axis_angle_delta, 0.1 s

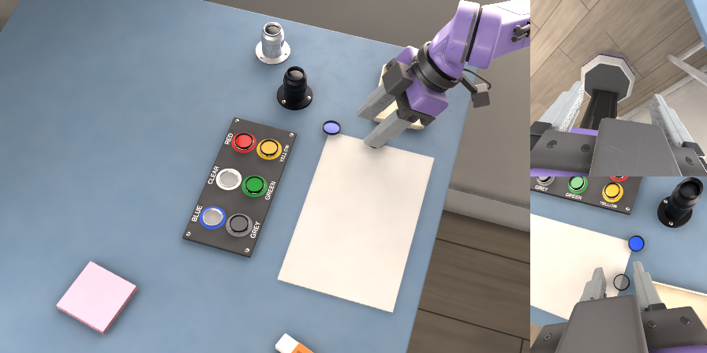R 458 -488 45, 55 -13 -82, -22 -97 0, 40. L 404 -41 172, 0 0 -100, 0 -100 0, 94. Camera 874 168 1077, -19 -51 -84, -93 37 -1

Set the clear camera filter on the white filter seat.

right position: -0.6 0.2 -0.4; rotation: 0.06 0.47 0.88 1.3
left position: 0.0 0.0 0.0
